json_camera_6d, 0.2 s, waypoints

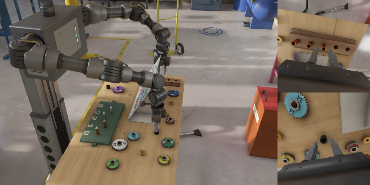R 100 186 1386, 2 82 57, 19 -56 81, 43. L 165 -142 1809, 2 83 56, 96 14 -24, 32. Base. Camera 988, -2 -83 -56
{"right": {"position": [0.100, 0.186, 1.386], "rotation": [-0.982, -0.088, 0.166, 0.187, -0.560, 0.807], "gripper": 0.043}, "left": {"position": [0.165, -0.142, 1.809], "rotation": [0.271, -0.548, 0.792, 0.962, 0.137, -0.235], "gripper": 0.032}, "base": [0.000, 0.000, 0.000]}

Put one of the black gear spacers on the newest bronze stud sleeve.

{"right": {"position": [0.099, 0.201, 1.397], "rotation": [-0.982, -0.088, 0.166, 0.186, -0.560, 0.807], "gripper": 0.043}, "left": {"position": [0.166, -0.123, 1.822], "rotation": [0.271, -0.548, 0.791, 0.962, 0.137, -0.235], "gripper": 0.032}, "base": [0.000, 0.000, 0.000]}
